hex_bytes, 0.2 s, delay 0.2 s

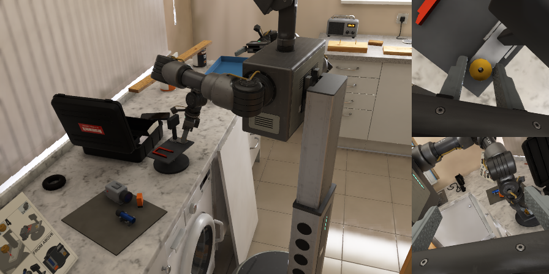R 165 571 1707, -64 7 -76, -75 17 64, 110. L -144 899 1522, -34 94 2, 7 1 100, 35. Base. Camera 1927, -2 51 86, 100 5 0

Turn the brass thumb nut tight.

8008008008008008000008027FC7FD8097FA7C2AE7800800800
